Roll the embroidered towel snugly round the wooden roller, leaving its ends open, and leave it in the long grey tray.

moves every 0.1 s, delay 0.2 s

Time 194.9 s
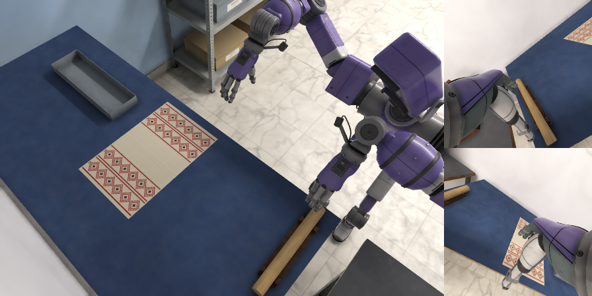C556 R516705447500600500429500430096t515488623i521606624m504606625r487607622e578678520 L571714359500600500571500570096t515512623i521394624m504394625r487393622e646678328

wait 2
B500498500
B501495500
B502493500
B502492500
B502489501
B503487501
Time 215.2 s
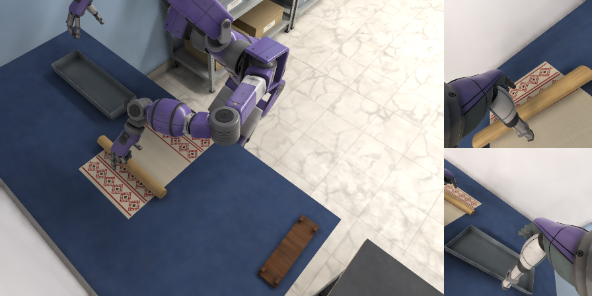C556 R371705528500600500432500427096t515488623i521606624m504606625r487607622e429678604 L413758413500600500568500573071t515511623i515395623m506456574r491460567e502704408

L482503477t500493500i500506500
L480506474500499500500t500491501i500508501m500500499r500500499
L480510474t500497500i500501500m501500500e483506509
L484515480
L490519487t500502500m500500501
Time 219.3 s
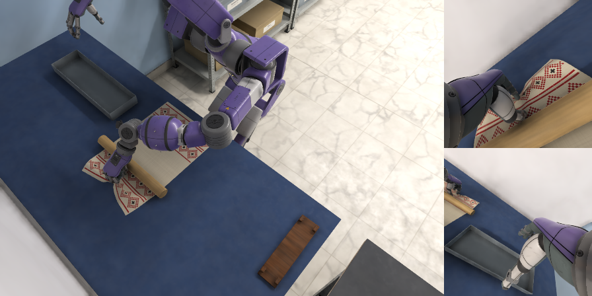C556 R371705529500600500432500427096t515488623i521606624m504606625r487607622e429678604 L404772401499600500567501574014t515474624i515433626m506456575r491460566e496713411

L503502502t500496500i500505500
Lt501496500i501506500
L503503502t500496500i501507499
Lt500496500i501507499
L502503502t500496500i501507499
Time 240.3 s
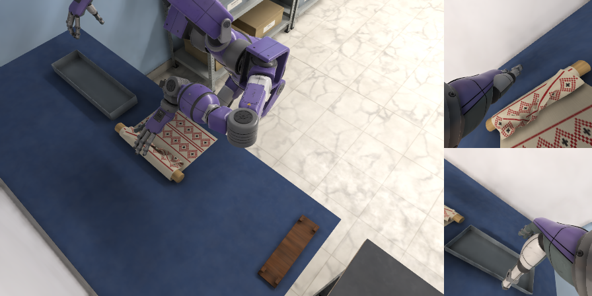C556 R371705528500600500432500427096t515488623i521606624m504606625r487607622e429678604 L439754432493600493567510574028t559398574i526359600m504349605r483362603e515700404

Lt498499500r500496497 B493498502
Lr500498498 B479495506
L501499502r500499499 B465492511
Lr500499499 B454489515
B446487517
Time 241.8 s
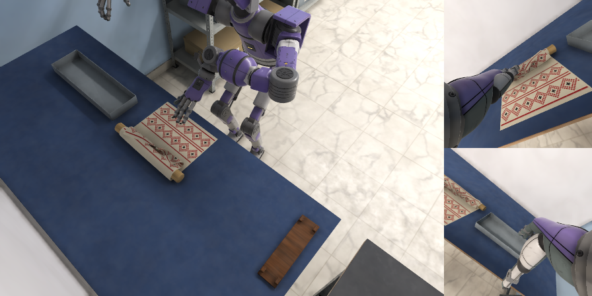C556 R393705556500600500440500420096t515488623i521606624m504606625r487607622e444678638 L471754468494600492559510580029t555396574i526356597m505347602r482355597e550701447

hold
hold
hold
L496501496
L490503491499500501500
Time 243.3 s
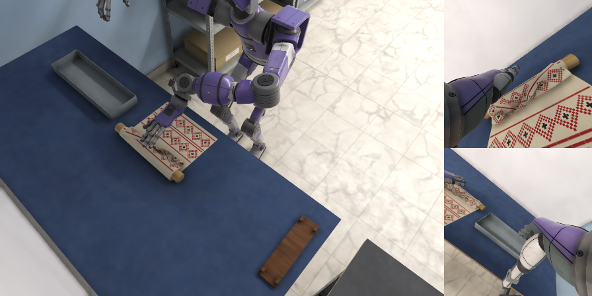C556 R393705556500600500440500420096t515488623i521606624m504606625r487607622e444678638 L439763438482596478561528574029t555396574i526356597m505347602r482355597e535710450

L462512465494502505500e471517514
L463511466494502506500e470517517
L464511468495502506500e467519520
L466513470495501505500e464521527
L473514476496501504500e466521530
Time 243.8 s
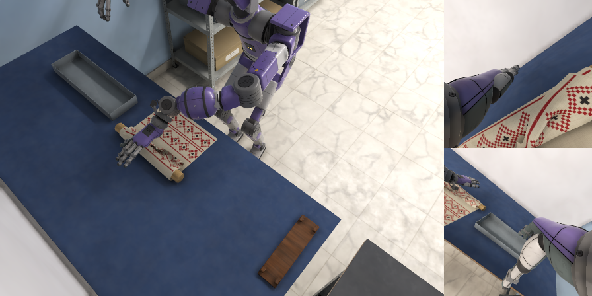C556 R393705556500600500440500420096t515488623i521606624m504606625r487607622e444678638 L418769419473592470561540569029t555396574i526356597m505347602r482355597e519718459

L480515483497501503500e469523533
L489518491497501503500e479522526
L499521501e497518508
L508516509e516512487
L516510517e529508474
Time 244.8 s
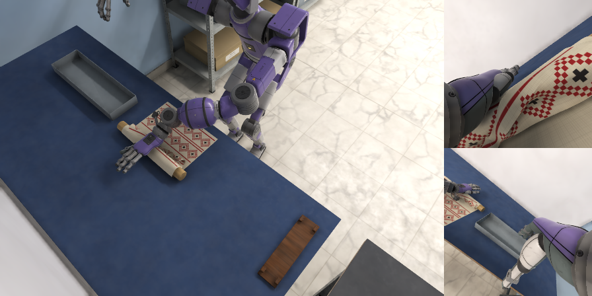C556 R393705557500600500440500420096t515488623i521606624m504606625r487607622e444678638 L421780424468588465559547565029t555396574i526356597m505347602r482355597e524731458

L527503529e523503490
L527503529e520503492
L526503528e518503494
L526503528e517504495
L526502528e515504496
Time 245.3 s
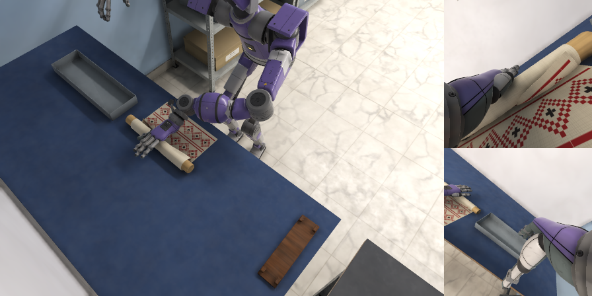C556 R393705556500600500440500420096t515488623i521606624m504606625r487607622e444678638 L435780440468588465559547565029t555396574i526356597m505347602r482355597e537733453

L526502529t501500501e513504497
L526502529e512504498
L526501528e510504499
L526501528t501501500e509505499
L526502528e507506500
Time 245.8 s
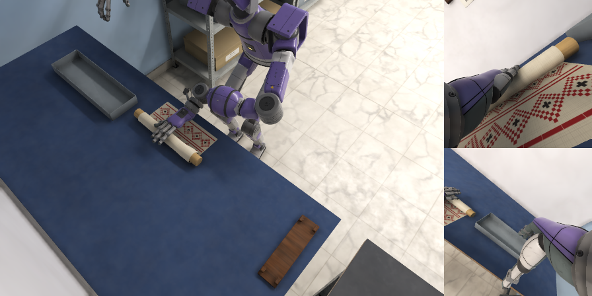C556 R393705556500600500440500420096t515488623i521606624m504606625r487607622e444678638 L449780455468588465559548565029t556396574i526356597m505347602r482355597e545735451

L524501528t499500500e505506501
L522497525e504505501
L516493518e502501500
L508488509e499496499
L501483502e498491497
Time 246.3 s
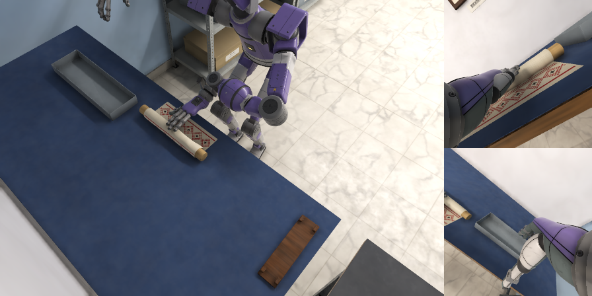C556 R393705557500600500440500420096t515488623i521606624m504606625r487607622e444678638 L461779468468588465560547565030t556396574i526356597m505347602r482355597e547738451

L498482498500500500500e498490497
L496486496
L497490496
L498495498
hold
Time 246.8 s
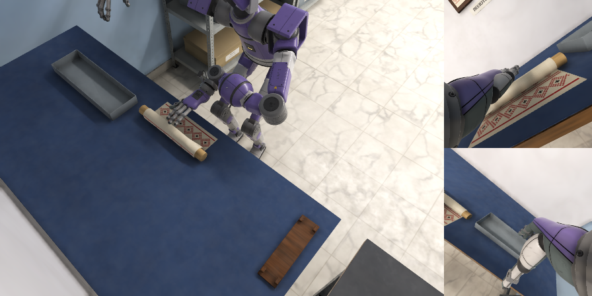C556 R393705556500600500440500420096t515488623i521606624m504606625r487607622e444678638 L461771468468588465560547565029t555396574i526356597m505347602r482355597e547734450

hold
hold
L496500496
L491500490
L483501481
L476501474e495493499
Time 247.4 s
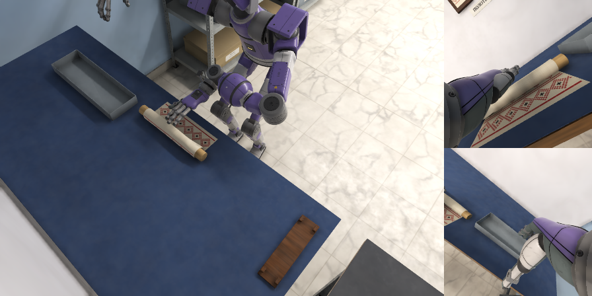C556 R393705556500600500440500420096t515488623i521606624m504606625r487607622e444678638 L460770467468588465560547565029t555396574i526356597m505347602r482355597e547733450

L470501468e491491500
L466501463e489493501
L466501461e486495503
L466501461e483496504
L467503464e483498505
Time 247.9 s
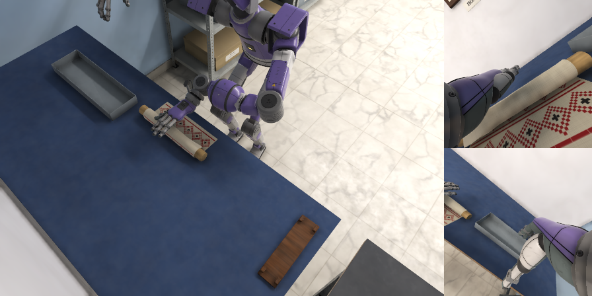C556 R393705556500600500440500420096t515488623i521606624m504606625r487607622e444678638 L444771450469588465560547565029t555396574i526356597m505347602r482355597e541730450

L471506469e482501507
L480511478
L490516488
L502517501
L511515511
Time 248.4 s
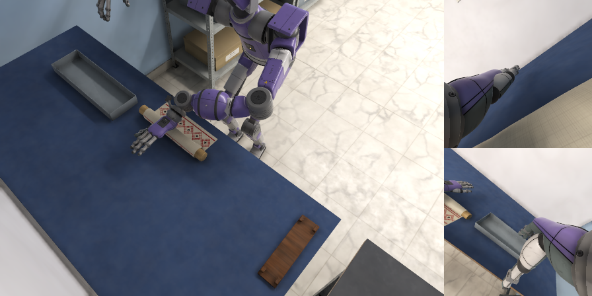C556 R393705556500600500440500420096t515488623i521606624m504606625r487607622e444678638 L430774435469588466560547565029t555396574i526356597m505347602r482355597e534730453

L518510520
L522504525e514503495
L525501528e514501495
L526502528e514504497
L526503528e513506498
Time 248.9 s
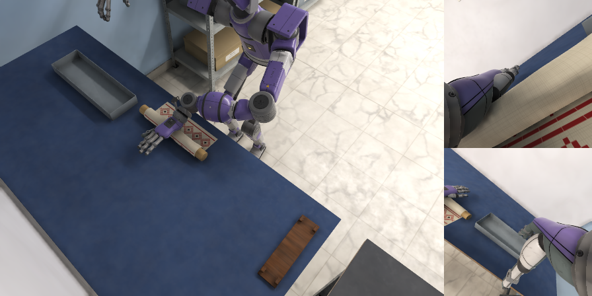C556 R393705556500600500440500420096t515488623i521606624m504606625r487607622e444678638 L437780442468588465559547565029t555396574i526356597m505347602r482355597e538735453

L526502528e512506499
L525503527e510506500
L526504528t501500500e509507500
L527504529e507508501
L526503528e505508502
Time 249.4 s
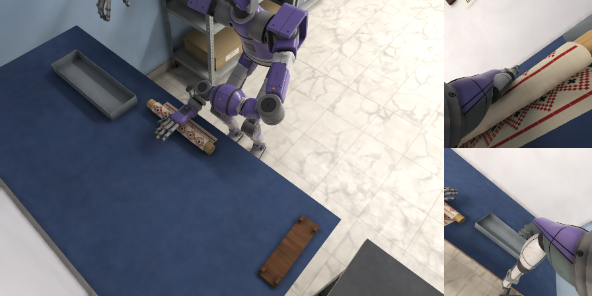C556 R393705557500600500440500420096t515488623i521606624m504606625r487607622e444678638 L451779457468588465559547565029t555396574i526356597m505347602r482355597e545737451

L526502528e504509503
L527502528t499500501e502510504
R501501499 L526502528e500510504
R502501497 L525502527e498511506
R507504492 L521501523t500500501e497510506
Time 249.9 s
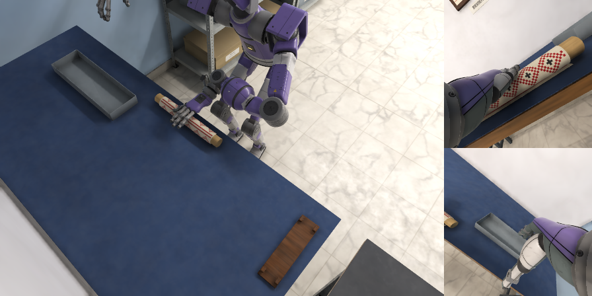C556 R393705556500600500440500420096t515488623i521606624m504606625r487607622e444678638 L465780473468588465559547565029t557396574i526356597m505347602r482355597e549741452

R514508485 L515500517e497507504
R521513477500501500500 L509497510t499500500
R525516473 L504494504t498499500
R518511481e489506495 L501495501t499500500
Re480525499
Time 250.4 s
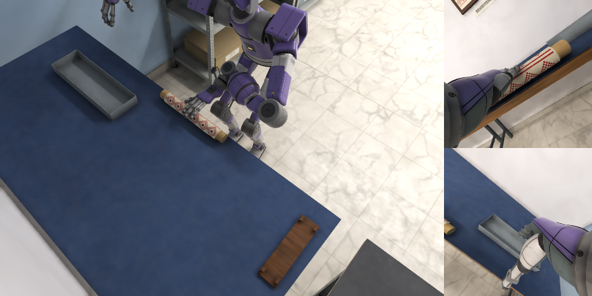C556 R401710548500600500439500421096t515488623i521606624m504606625r487607622e443674635 L476779484468588465560547565029t556396575i526356597m505347602r482355597e548745454

Re476534499
Re476535496 Lt501500500
Re477534493 L500500500
Re478533490
Re479532487
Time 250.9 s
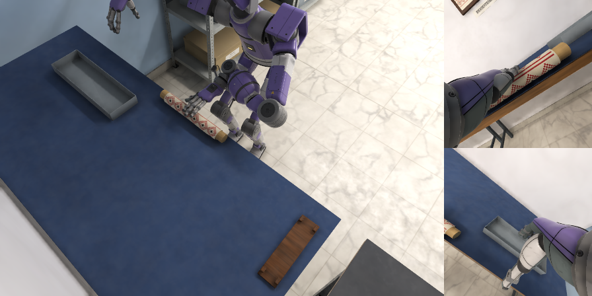C556 R403711545500600499439500421096t515488623i521606624m504606625r487607622e431691633 L476778484468588465560547565029t556396575i526356597m505347602r482355597e548745454

R500501500e482529487 Lt501500500
Re487521489
Re491514491 Lt499500500
Re493510493 Lt497499500
hold
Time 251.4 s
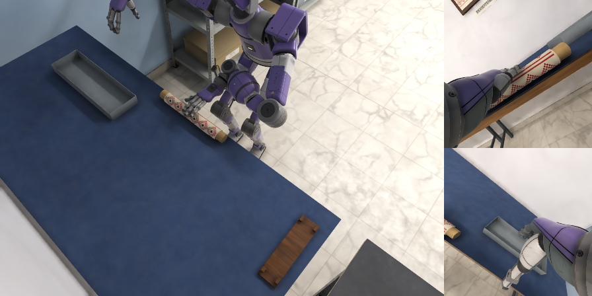C556 R403712545500600499439500421096t515488623i521606624m504606625r487607622e423704628 L476778484468588465560547565030t557397574i526356597m505347602r482355597e548745454

Re496504496 Lt499499500
Lt501500500
hold
Lt499500500
Re499501500 Lt500500499
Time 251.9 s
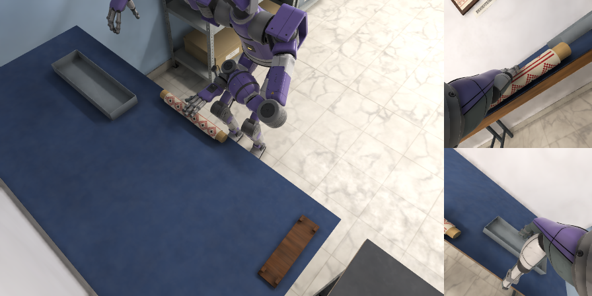C556 R403712545500600500439500421096t515488623i521606624m504606625r487607622e422706626 L476778484468588465560547565029t555396575i526356597m505347602r482355597e547746454

Lt501500500
Re499500500 Lt501500500
Re499500500
Re499501500
Re499501499 Lt501500500
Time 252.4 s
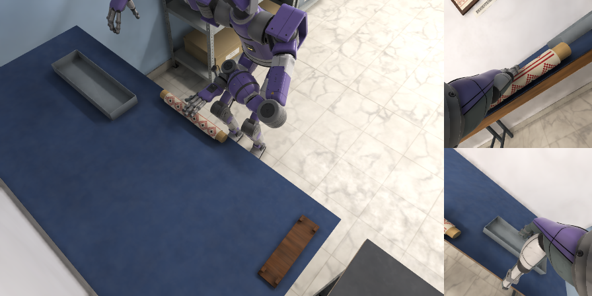C556 R403712545500600500439500421096t515488623i521606624m504606625r487607622e422707626 L476778484468588465560547565029t556396574i526356597m505347602r482355597e547745454

Re499500500
R501501498t500502501i500498501m500498500r500498500e498500499 L499499499t499500500
R513508486500501500500t500507501i500493501m500492500r500492500e494502491 L497493494t497499500
R526516472t500511501i500489501m500488500r500488500e488504480 L495485487t496499500
R533520464500501500500t500512500i500487500m500488500r500488500 L493481476t499500500
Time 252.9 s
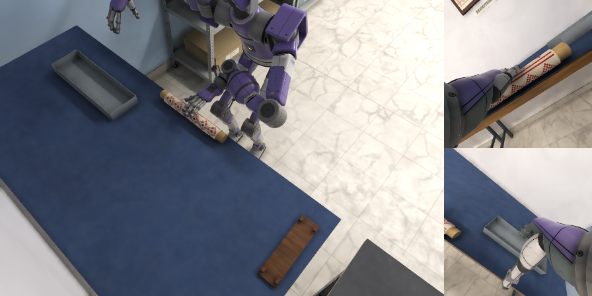C556 R404712545500600500439500421096t515488623i521605624m504606625r487606622e421707625 L475778484468588465560547565030t557397574i526356597m505347602r482355597e547745454

R533521464500501500500t500505501i500498500m500499500r500495500 L492482467
R534521463500501500500t500513501i500494501m500496500r500494500e492476478 L490484458e523477488
R533520464500501500500t500504500i500496500m500495500r500497500e495463480 L490488453e525477489
R539522460t500501499i500497499m500495500r500497500 L493489451e527480493
R544527454500503500500i500503499m500499500 L496490448e528482496
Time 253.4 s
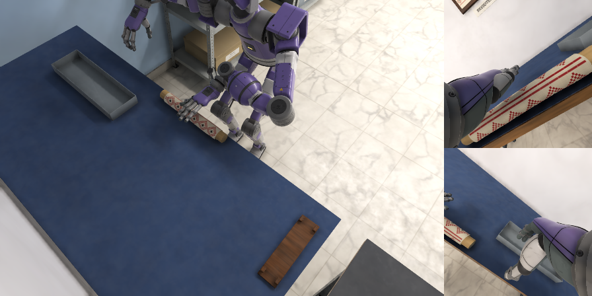C556 R419722528500600500438500421076t515503625i521593626m504595625r488592622e413710610 L471769469469588465560547565029t555396574i526356597m505347602r482355597e555735449

R542527455500503500500t500512499i500495500m500496499 L503492448e530484498
R536523462500502499500t500501500i500498500m500499500 L509493450e532487500
R532520466t500498500i500499500 L515494452e534488502
R532520465499501500500 L520495453e535488504
R533521464 L522496452
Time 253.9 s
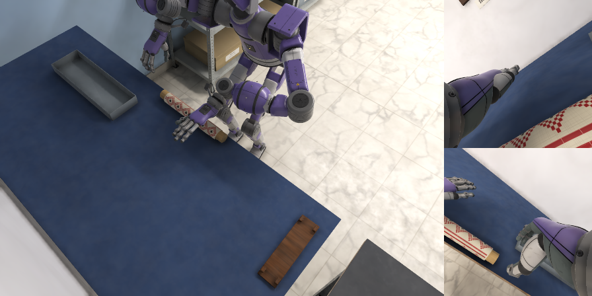C556 R440735505500600501435500424063t515510624i521587625m504588625r488589622e409696579 L472764439468588466560547565029t555396574i526356597m505347602r482355597e575724447

R534521463500501500500 L523496451
R533521464500502500500 L523496452
R532520465 L521495453500500500500
R530521467e521506455 L519496458e511490503
R527521471500501500500 L517497464
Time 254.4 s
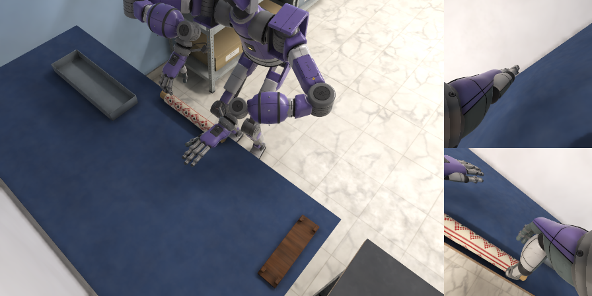C556 R459746485500600501433500425068t515506624i521588625m504589625r488589622e417699547 L484762412468588466560547565029t555396574i526356597m505347602r482355597e589720450

R521519478 L513497473
R514516485 L508498484
R507510492 L503499493
R503506498499500499500
L500500500
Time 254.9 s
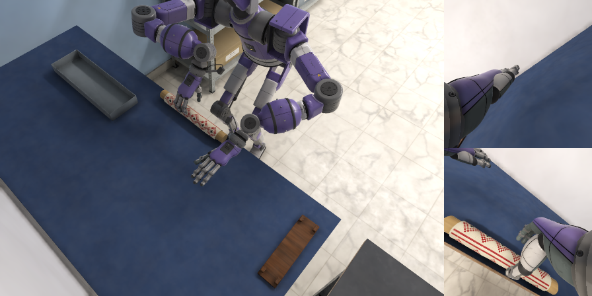C556 R470756472499600501433500426068t515506624i521588625m504589625r488589622e425703533 L491760397468588466560547565029t555396574i526356597m505347602r482355597e592717451

hold
hold
R500504500
R499508499
R499514499
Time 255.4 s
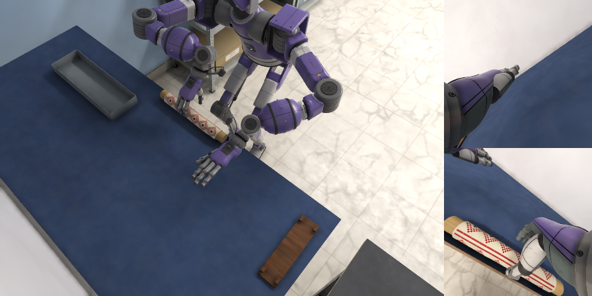C556 R471757472500600500432500426068t515506624i521588625m504589625r488589622e425704533 L491760397468588466560547565029t555396574i526356597m505347602r482355597e592717451

R499519500t500503500i500497500m500497500r500497500
R500521500t500505500i500495500m500495500r500495500e501509498
R500520500t500505500i500495500m500495500r500495500e500508499
R500516500t500505500i500495500m500495500r500495500e502507498
R500510500t500505500i500495500m500495500r500495500e501505499
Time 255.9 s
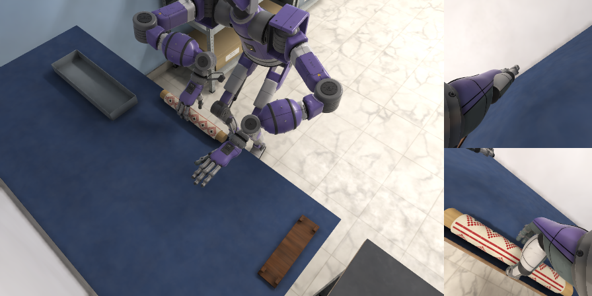C556 R470765472500600500432500426063t515508624i521585625m504586625r488587622e425708533 L491760397468588466560547565029t555396574i526356597m505347602r482355597e592717451

R500505500i500495500m500495500r500495500
R500502500t500504500i500495500m500495500r500495500
Rt500504500i500495500m500495500r500495500
Rt500504500i500495500m500495500r500495500
Rt500504500i500495500m500495500r500495500
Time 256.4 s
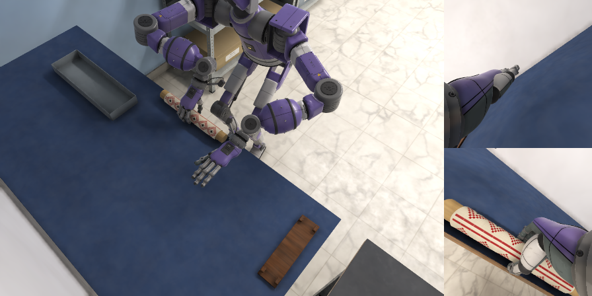C556 R470770472500600500433500426048t515515624i521578625m504578625r488579622e425710532 L491760397468588466559547565029t555396574i526356597m505347602r482355597e592717451

Rt500504500i500495500m500495500r500495500
Rt500504500i500495500m500495500r500495500
Rt500505500i500495500m500494500r500494500
Rt500501500i500494500m500494500r500494500
Ri500494499m500493499r500494499
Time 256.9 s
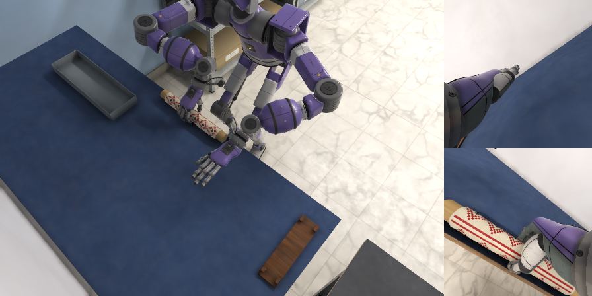C556 R470770472500600500433500426040t515517625i521571626m504571626r488572622e425710532 L491760397468588466560547565029t555396574i526356597m505347602r482355597e592717451

Ri500493499m500493499r500493499
Ri500493499m500493499r500493499
Rt499504499m500493499
Rt499504499i500494500m500493499r500494499
R500498500t499504500i500494500m500499499r500494499
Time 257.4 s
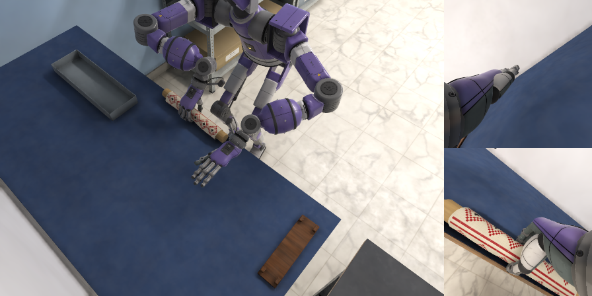C556 R470770472500600500433500426039t516511625i521565626m504566626r487566622e425710532 L491760397468588466560547565029t555396574i526356597m505347602r482355597e592717451

R500494500t499504500i500493500r500494500
R499488501i500492499m500500499r501494500
R498480501i500490499r501493499
R492472503t499509500i500494498m500499500
R485466506t500518498i499491496m500497499
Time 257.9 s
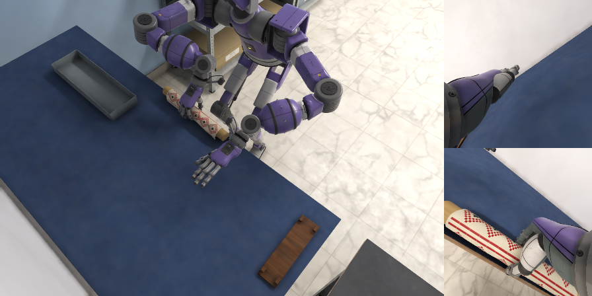C556 R470765472500600500433500426041t516507625i521561627m504564625r487562623e424708533 L491760397468588466560547565029t555396574i526356597m505347602r482355597e592717451

R476468509t500526497i499487495m500495498r500494498e487481523
R467475512t500527496i499486495e482486532
R459482516e479491540
R454489519500499500500i499484495m501496499
R451495519
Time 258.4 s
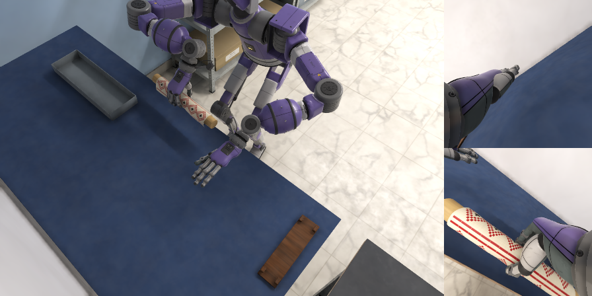C556 R455751478500600500433500426038t516509624i521562627m504562625r487561623e416700548 L491760397468588466560547565029t555396574i526356597m505347602r482355597e592717451

R452498518501499500500t500526497
R451499519501499501500m500495498e489505546
R451500519500499501500t500526496e492503546
R451500519500499500500t500527496i499483494e495505545
R450499520500499500500e498507541
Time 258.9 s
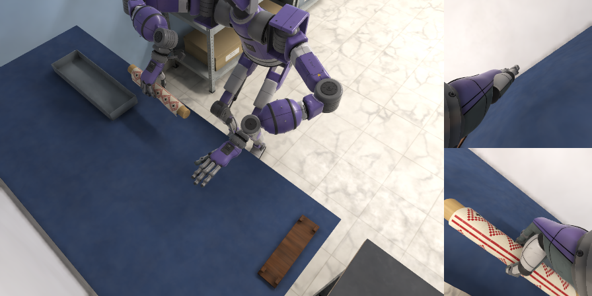C556 R431750487500600500434500425038t517509625i521562627m504562625r487561623e409703569 L491760397468588466559547565029t555396574i526356597m505347602r482355597e592717451

R451499520e500505538
R451499519500499500500
R451499518
R450500519500499500500
R452499519
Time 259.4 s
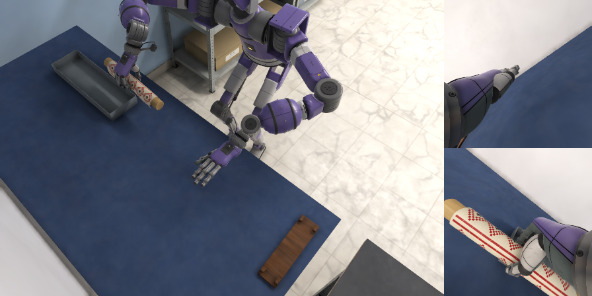C556 R400750499500600500436500423038t517509624i520562627m504562625r487561623e409706594 L491760397468588466559547565029t555396574i526356597m505347602r482355597e592717451

R452498519500499501500
R451499520
R451499519500499501500e501500506
R452499518e500498501
R458499517500499500500e500500499
